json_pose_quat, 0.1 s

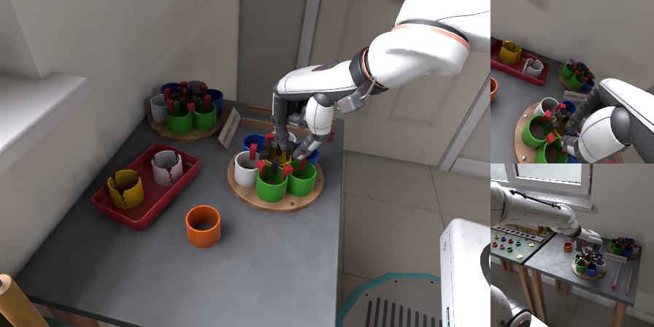R 515 -19 94, 5 -3 -100, 90 -42 6, 0, tips 22 51 176, 24 82 177, 9 64 89, -14 61 79, -31 59 72. Base. Camera 432 476 493, 25 -70 -67, -93 -37 5
{"arm": {"position": [0.515, -0.019, 0.094], "rotation": [0.027, 0.843, 0.537, 0.013], "gripper": 0.000, "thumb": [0.022, 0.051, 0.176], "index": [0.024, 0.082, 0.177], "middle": [0.009, 0.064, 0.089], "ring": [-0.014, 0.061, 0.079], "little": [-0.031, 0.059, 0.072]}, "base": [0.000, 0.000, 0.000]}

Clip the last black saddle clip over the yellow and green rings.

{"arm": {"position": [0.515, -0.019, 0.091], "rotation": [0.026, 0.844, 0.536, 0.014], "thumb": [0.025, 0.072, 0.169], "index": [0.027, 0.062, 0.169], "little": [-0.031, 0.058, 0.073]}}
